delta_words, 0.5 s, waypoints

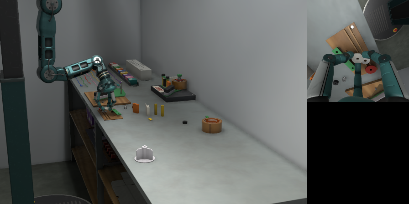R -246 680 2309, 0 100 0, -75 0 66, 25, tips 0 -21 152, 18 10 152, -18 11 152. Base. Camera 1526, 0 27 96, 100 0 0

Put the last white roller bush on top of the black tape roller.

R left 31 up 45 away 167 ccw 22 close 15t500510496i487492493m514492493
